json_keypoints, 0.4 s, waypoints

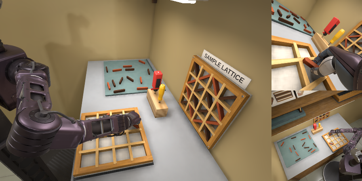R 248 -504 45, 26 3 -97, 95 -18 25, 8, tips 13 28 105, 20 49 106, 5 49 105, -9 35 48, -18 35 43. Base. Camera -169 -704 614, 72 33 -61, 45 -89 5
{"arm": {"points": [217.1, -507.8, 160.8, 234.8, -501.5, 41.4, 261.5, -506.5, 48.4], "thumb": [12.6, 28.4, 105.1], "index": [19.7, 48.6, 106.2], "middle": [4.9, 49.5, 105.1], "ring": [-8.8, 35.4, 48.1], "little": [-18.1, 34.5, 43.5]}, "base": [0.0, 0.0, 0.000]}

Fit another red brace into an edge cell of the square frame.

{"arm": {"points": [218.8, -504.1, 157.5, 238.5, -505.7, 38.7, 257.6, -509.0, 43.6], "thumb": [14.4, 37.6, 102.7], "index": [18.6, 42.7, 104.4], "middle": [5.5, 46.3, 103.7], "ring": [-9.0, 35.6, 48.0], "little": [-17.6, 34.1, 43.9]}, "base": [0.1, 0.1, 0.000]}
